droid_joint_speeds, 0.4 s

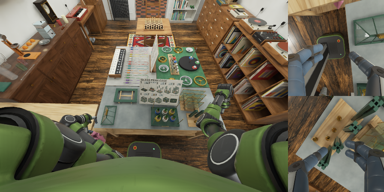R joints 37 31 62 -40 -106 -93, 449 -582 190, -15 15 -98, 71 71 0, 37, tips 0 -27 145, 12 28 146, -12 27 147. L joints 58 -17 126 34 -101 118, 255 409 215, -14 -6 -99, 96 -26 -12, 55, tips 0 37 145, 12 -36 146, -12 -35 146. Torso joints 816. Base. Camera 100 2 986, 51 3 -86, 5 -100 0

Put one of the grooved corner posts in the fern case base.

[0.00, 0.03, -0.24, 0.03, 0.16, 0.14, 0.73, 0.000, 0.000, 0.000, 0.000, -0.003, 0.000, 0.000, 0.000, 0.000, 0.00, 0.00, 0.00, 0.00, 0.00, 0.00, 0.56, 0.000, 0.000, 0.000, 0.000, 0.000, 0.000, 0.000, 0.000, 0.000, 0.000, 0.000, 0.000, 0.000]
